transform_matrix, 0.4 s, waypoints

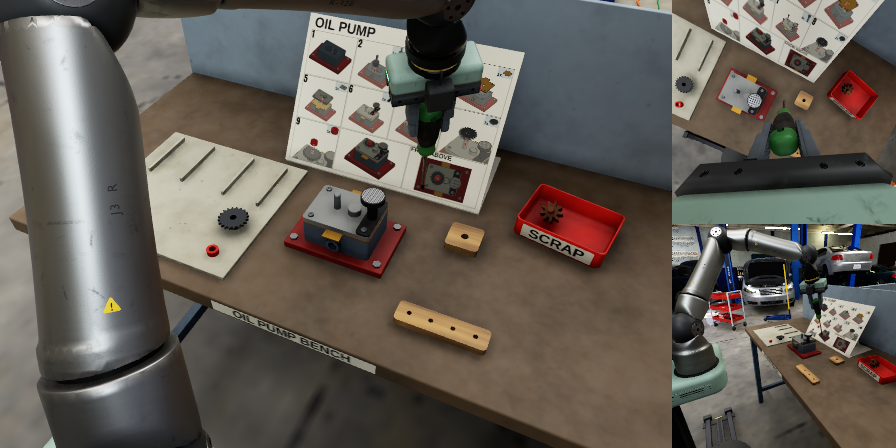R 589 -52 297, 29 5 -96, 52 -85 11, 32. Camera -47 -217 741, 64 31 -70, 43 -90 -1
matrix: 0.805 0.519 0.288 0.589 0.528 -0.848 0.052 -0.052 0.271 0.110 -0.956 0.297; gripper: 0.032

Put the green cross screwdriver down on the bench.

matrix: 0.768 0.234 0.596 0.529 0.277 -0.961 0.020 -0.153 0.577 0.150 -0.803 0.257; gripper: 0.001
